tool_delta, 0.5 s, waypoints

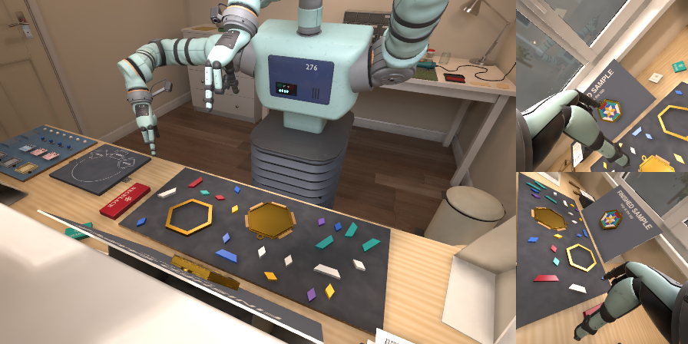R -291 393 674, 7 100 5, 18 4 -98, 61, tips 13 -11 103, 13 89 104, 5 36 63. L -64 186 497, 0 100 0, 41 0 91, 61, tips 13 11 103, 13 -89 104, 5 -36 63. Base. Camera 543, 1 59 81, 100 -1 0

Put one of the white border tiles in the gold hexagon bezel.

R518562459493492449501t500500500i501500500m500500499 L500500499500500500499t500500500i500500500m500500500 B500500500
